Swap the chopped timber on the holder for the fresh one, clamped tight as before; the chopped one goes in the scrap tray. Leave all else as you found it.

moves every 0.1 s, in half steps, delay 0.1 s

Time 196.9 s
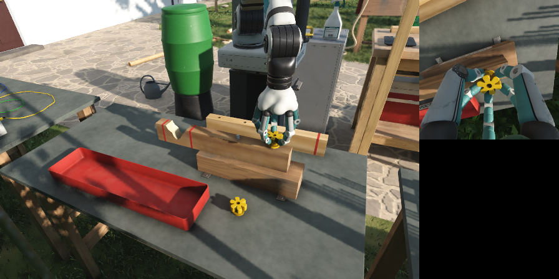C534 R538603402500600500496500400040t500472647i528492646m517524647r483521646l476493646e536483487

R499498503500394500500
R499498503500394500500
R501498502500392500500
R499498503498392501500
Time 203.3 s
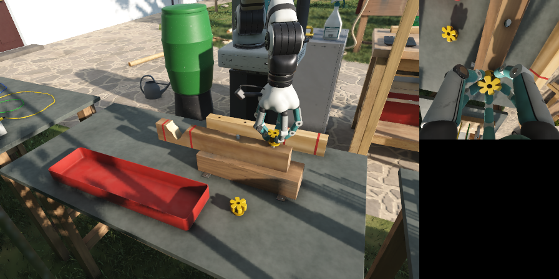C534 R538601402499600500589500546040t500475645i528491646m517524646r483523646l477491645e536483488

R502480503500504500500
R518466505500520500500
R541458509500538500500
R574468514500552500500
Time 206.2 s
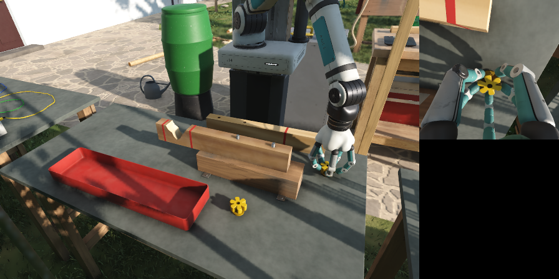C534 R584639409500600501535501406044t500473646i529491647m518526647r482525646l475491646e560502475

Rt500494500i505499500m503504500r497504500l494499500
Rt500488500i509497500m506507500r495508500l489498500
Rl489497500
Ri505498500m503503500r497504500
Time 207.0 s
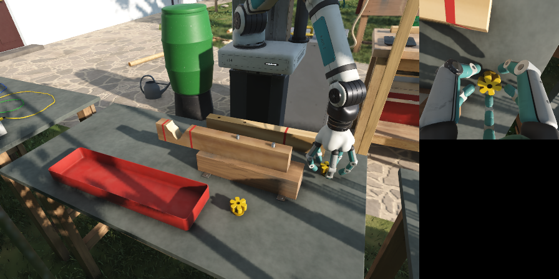C534 R584639409500600501535501406064t500460647i538488646m524532647r477532646l463488647e560502475

R499452503
R499430503
R499426503
R499440503
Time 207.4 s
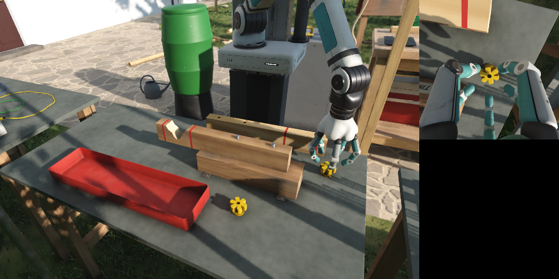C534 R584628409500600500535500406063t500460647i538488646m523532647r477532646l463488647e559496479

R499464503
R499484503
hold
R498498501
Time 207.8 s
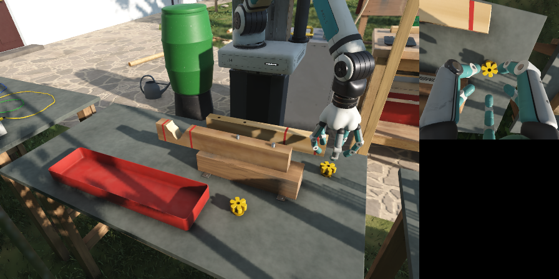C534 R584621409500600501535501406063t500460647i538488646m523532647r477532646l463488647e557492482

hold
Rt500498501i504499501m502502501r499502501l496499501
Rt500486504i518494504m509512504r492512504l483494503
Rt500469504i545485501m519526504r482526504l458486501
Rt500461500i564479487m523532500r474535500l436479487
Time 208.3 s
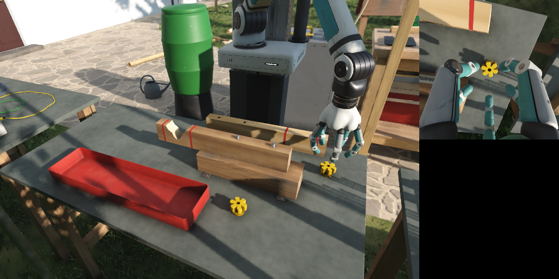C534 R584621409500600501535501406078t500453650i547485649m528538649r473538649l454485649e557492482

Rt500466497i557482480m522530496l442481480
Rt500479496i535489481r486519495
Rt500487497i516495488m507510497l483495488
hold
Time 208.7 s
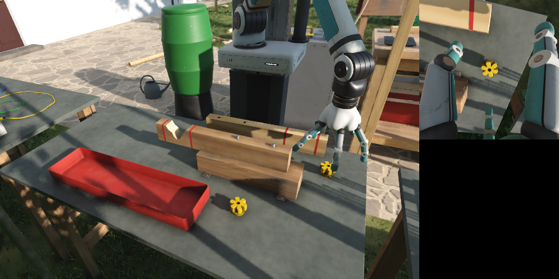C534 R584621409500600501535501406157t500413648i609465633m551570647r449570648l392464633e557492482

Rt500497499
R499488503500502500500t500509500m498498500r502497500
R499474503500506500500t500513500m496495500r504494500
R493450504499510498500t500512500m494492500r506492500
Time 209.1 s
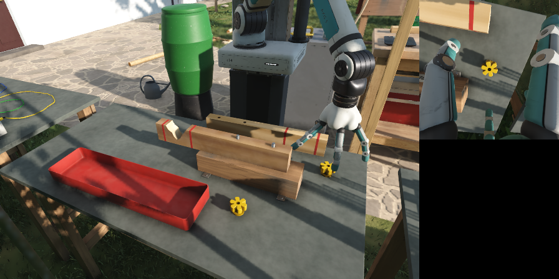C534 R584620409500600501534501406158t500414647i613464629m551571647r449571647l389464631e557492482

R484426505500516500500t500509500m494491500r506492500
R468412506500520500500t500506500m494491500r506491500
R446412509500522500500t500505500m494492500r507491500
R425428513500522500500t500504500m494492500r507491500
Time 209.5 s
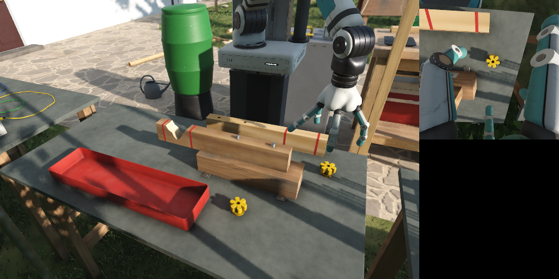C534 R577603410501600500520500402130t500427647i613464629m543559647r457559647l389464631e552482491

R407450515500522500500t500505500m494492500r507491500
R398472516500522500500t500506500m494492500r507491500
R393486514501522502500t500507500m494491500r507491500
R391494515501522502500t500508500m494491500r507491500
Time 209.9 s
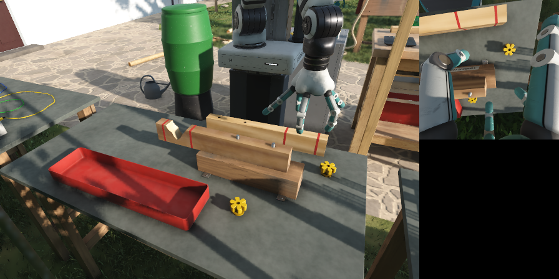C534 R559596412501600500505500400112t500432647i613464629m537551647r464550647l389464631e544477496

R392498517501522502500t500508500m493491500r507490500
R390498518498524501500t500508500m493491500r507490500
R389498517498524501500t500508500m493491500r507490500
R392498517501522502500t500508500m493490500r506491500
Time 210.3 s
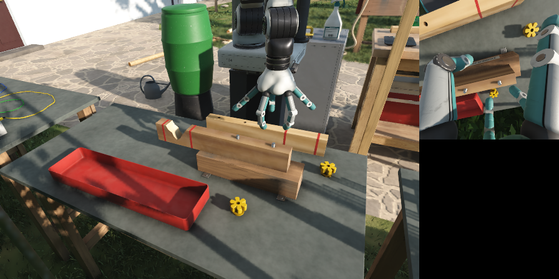C534 R536595415501600500488500401088t500442647i613464629m529541647r472539647l389464631e536475499

R392498517501522502500t500509500m497495500r503495500
R392502517500522500500t500510500m496495500r502497500
R392508517500522500500t500511500
R409532514499522503500t500502499m498498499r501498499
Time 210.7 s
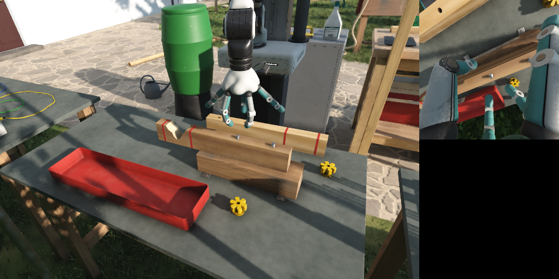C534 R513596419501600500472501404069t500453647i613464629m524533647r476532647l389464631e528474501

R434564509499522503500t500508498i499500501m495493498r505494498l500500499
R462580508501520502500t500503500i500500499m500499500r501499500l498499498
R484574505500514500500t500505500
R497554502498508501500t500504501m500499501r500500501l497499497
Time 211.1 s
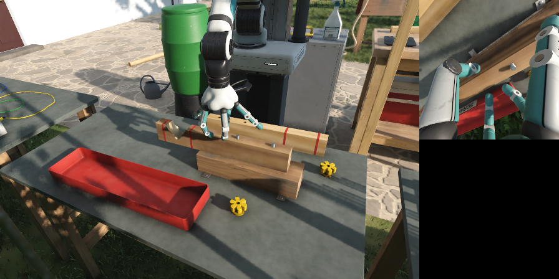C534 R500610420501600501457501410059t500460646i612464630m521529646r479529646l390464632e521479495

R501536502t500505500i502499498m497496500r502497500
R500520504t500505500r503496500
R500508504t500505500m496495500r503496500
Rt500505500m497496500r503496500
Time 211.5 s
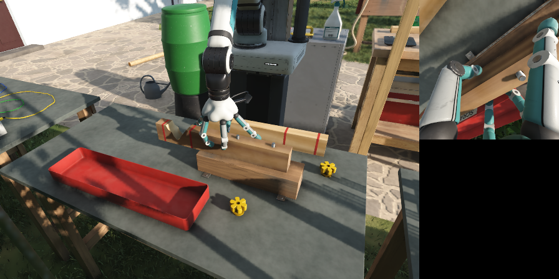C534 R500617420500600500455500410052t500465647i610464632m520527647r480527646l390464632e519482490

Rt500505500m497496500r503496500
Rt500505500m498498500r503496500
Rt500505500m500500499r500499500
Rt500505500r499500500
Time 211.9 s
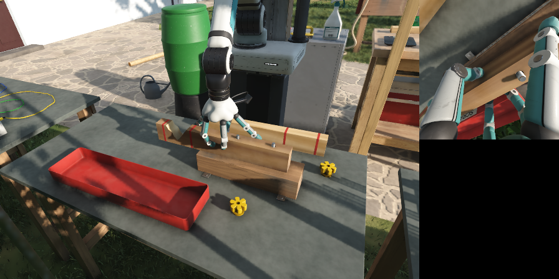C534 R500617420500600500456500410043t500471647i611464631m517524647r483524647l390464632e519482490

Rt500510496i500500499m494491496r506492496l499500499
Rt500519489i498501502m488483491r512483490l501500501
R498498501t500526483i495502504m483476486r517476485l504501504
Ri494502505m486478487r514478487l506502505
Rt500527484i494502505r511479488l506502505
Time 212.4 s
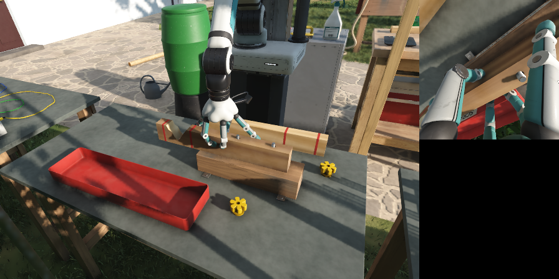C534 R500617420500600500456500410036t500473646i607465635m513522645r487522645l393465634e519483490

R499494503i494502505m490479488r509479488l506502504
Rm491479488
R499484503
R499470503m492478488r508478488l506502504
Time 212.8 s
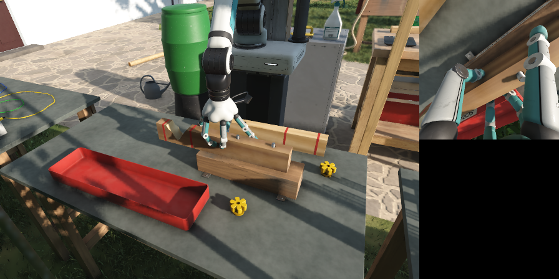C534 R500617420500600500456500410036t500474646i602467639m512522645r488522645l399467639e519482490

R499448503
R499430503m492477488l506503504
R498404501
R496390500m493477488r507477488l503502502
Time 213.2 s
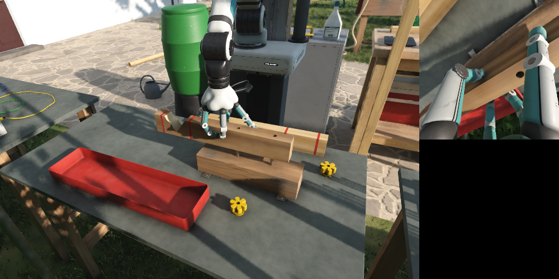C534 R500606420500600500456500410036t500474646i601466639m513522646r487522645l404468642e521478495

R468404494
R436432486m493476488r506477488l503502502
R409464477502498499500
R396484474
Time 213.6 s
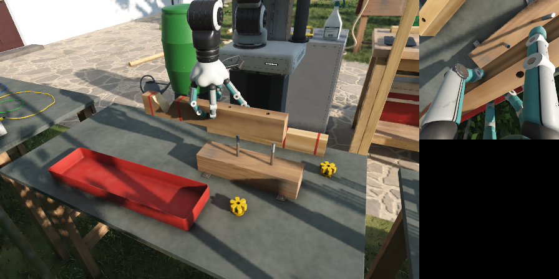C534 R492588418500600500456500410036t500474646i601466639m513522646r487522645l405468642e521474502

R391496475t500527483m494476488r505476488
R393496474
R393496474498498501500
R393494474
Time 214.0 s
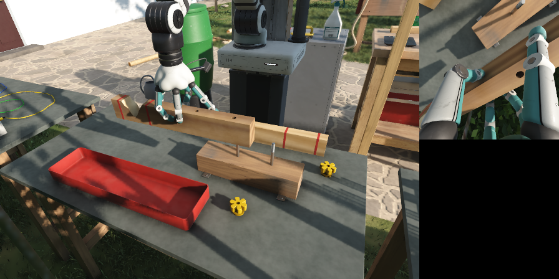C534 R469588411501600501457501410036t500473646i601466639m513522646r487522646l405468643e511481495

R391496475m495476488r504476488
R393498474499498503500
R396510474
R401524476m496476488
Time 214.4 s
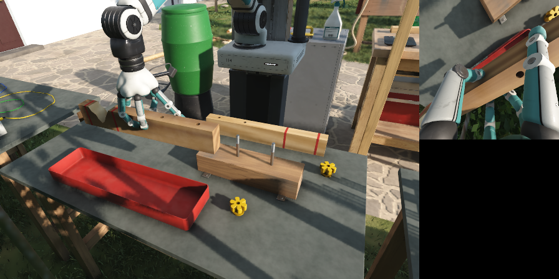C534 R443589405501600501458501409036t500473646i601466639m513522646r487522646l406468643e496497486

R413548480m497476488r503476488
R428568484498498501500
R453582490
R474584493m497476489r502476489
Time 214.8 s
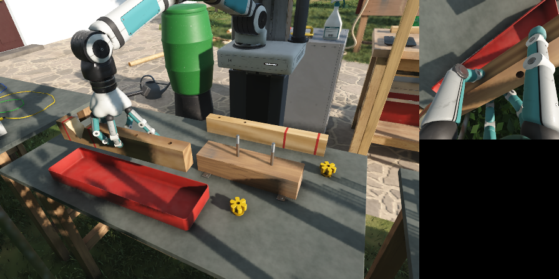C534 R428601401501600501459501409036t500473646i601466639m513522646r487522646l406468643e488511481

R491568497
R498546501
R501518502m498476489r501476489
R501502502
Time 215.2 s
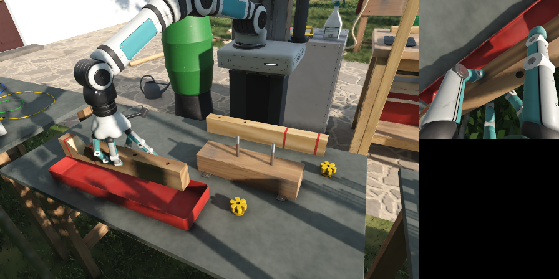C534 R426616400501600500459501409036t500473646i601466639m513522646r487522646l406468643e484522478

R501494502
hold
Rm499475489r500476489
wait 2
R501494502
R501500502m500475489r499475489
R501512502
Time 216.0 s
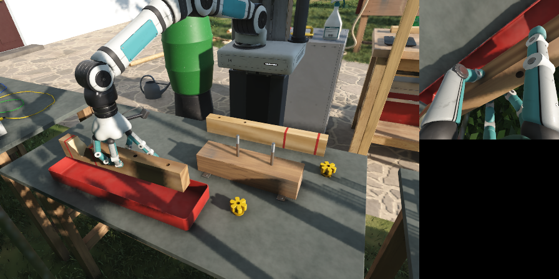C534 R426616400500600500459500409036t500473646i601466639m514522646r486522646l406468643e484522478

R501532502
R502552503
R502560503
R499552503m501475489r498475490
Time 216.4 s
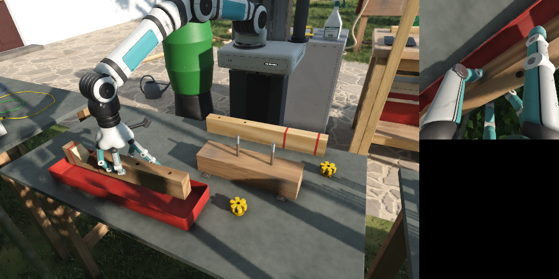C534 R426625400500600500459500409036t500473646i601466639m514522646r486522646l406468643e483526477

R499536503
R499522503
R502510503
R502502503m502475489r497475489
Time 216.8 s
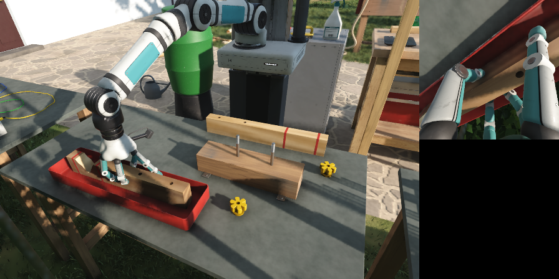C534 R425633400500600500459500409036t500473646i601466639m514521646r486522646l406468643e482532476

hold
hold
R501500502t500516492i499501501m497488495r502488495l501501500
Rt500502500i500501500m500499500r500499500l500501500
Rt500499500i500501500m501500500r499500500l499500500
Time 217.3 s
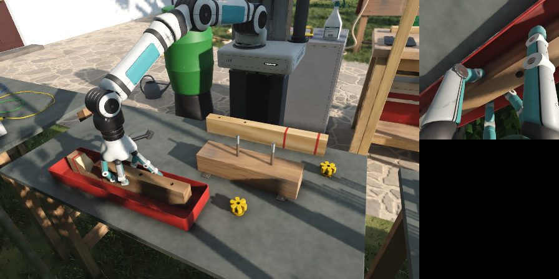C534 R425634400500600500459500409036t500473646i601466639m514521646r486522646l406468643e482532476

Rm501500500r499500500l500501500
Rt500499500i501500499m502500500r499500500l500501500
Rr499500500
Rt500496500i502500499m504502500r496502500
Rt500495500i506500496m506504500r494504500l492499495
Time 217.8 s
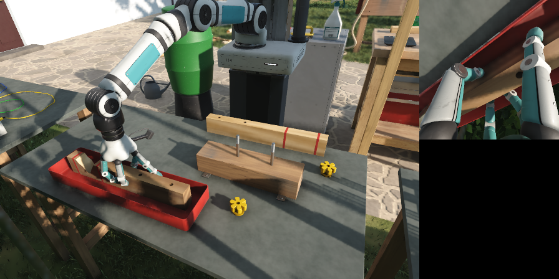C534 R426634400500600500459500409041t500471647i598466641m514524647r486524647l406467642e482532476

Ri512498491m507504500r493504500l487498492
Rt500498500i510499493l484497488
Ri510497492m501501500r499501500l488497491
Ri505499496l495498495
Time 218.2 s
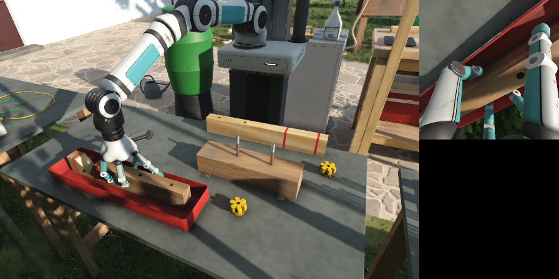C534 R426634400500600500459500409053t500466647i606465635m521528647r479528647l394465635e482533476

R501490502i504498496m499499500r501499500l496498496
R501480502m499499500
R502462503i502499498
R500442504500498500500l496499496
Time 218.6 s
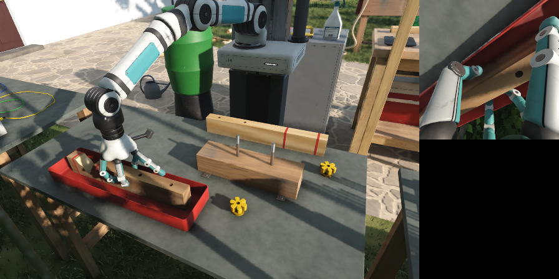C534 R426631400500600500459500409052t500466647i612463630m520528647r480528647l390464632e483530476

R499420503500488500500t500497500m502503500r498503500
R499402503500466500500t500495500
R505392504500448500500t500496500r498503500l496499496
R515390509500442500500
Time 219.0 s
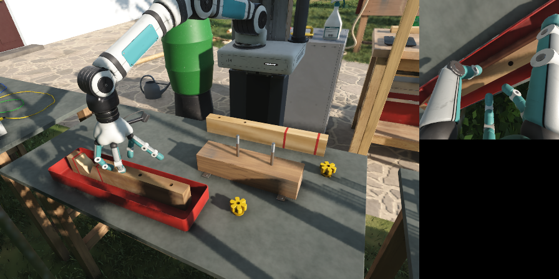C534 R426617400500600500470500405056t500464647i613463629m521529647r479529647l390464632e484522478

R536404519500442500500m501501500
R562430534500442500500
R582458547502440499500
R593480552502440499500
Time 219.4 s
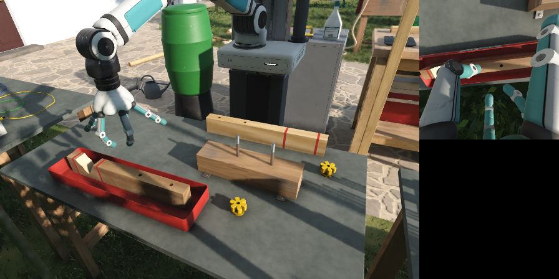C534 R433597404500600500513500401060t500462647i613463629m522531647r478531647l389464631e490504484

R597494552500442500500
R598498553500442500500
R597498554502442499500
R597498554502442499500
